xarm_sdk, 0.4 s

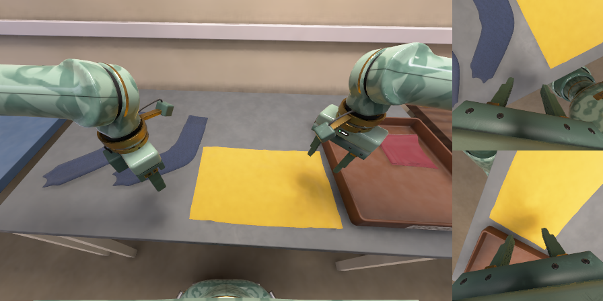R 417 -239 144, -1 -1 -100, 74 67 -1, 56. L 371 165 145, 0 1 -100, -74 -67 0, 56. Base. Head 0 52. Camera 175 0 487, 62 0 -79, 0 -100 0
right.set_servo_cartesian([417.4, -239.3, 144.5, -179.4, 0.2, 131.9])
right.set_gripper_position(436)
left.set_servo_cartesian([371.4, 164.8, 145.1, -179.7, 0.4, -48.1])
left.set_gripper_position(433)
base.move(0.0, 0.0, 0.0)
head.move(0.0, 51.9)

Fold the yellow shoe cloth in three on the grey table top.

right.set_servo_cartesian([454.1, -222.6, 123.1, -179.9, 0.3, 144.9])
left.set_servo_cartesian([353.6, 64.6, 122.5, -180.2, 0.1, -34.8])
base.move(-0.2, -0.1, 0.0)
head.move(0.1, 52.0)
